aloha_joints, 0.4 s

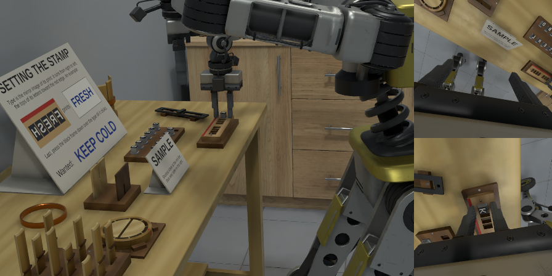R joints 30 97 -62 106 -93 58 -61, 291 -488 823, 0 0 -100, -96 28 0, 29. L joints 103 1 -87 83 -77 95 -98, 397 -74 1058, 0 0 -100, 0 -100 0, 110. Torso joints 413. Base. Camera 384 1370 1427, -2 -94 -34, -100 4 -6
[1.805, 0.018, -1.517, 1.440, -1.345, 1.656, -1.703, 1.00, 0.519, 1.687, -1.080, 1.852, -1.631, 1.007, -1.072, 0.27, 0.413, 0.000, 0.000, 0.000]

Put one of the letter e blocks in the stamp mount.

[1.805, 0.017, -1.518, 1.436, -1.345, 1.657, -1.705, 1.00, 0.564, 1.660, -0.994, 1.857, -1.620, 1.139, -1.052, 0.27, 0.413, 0.000, 0.000, 0.000]
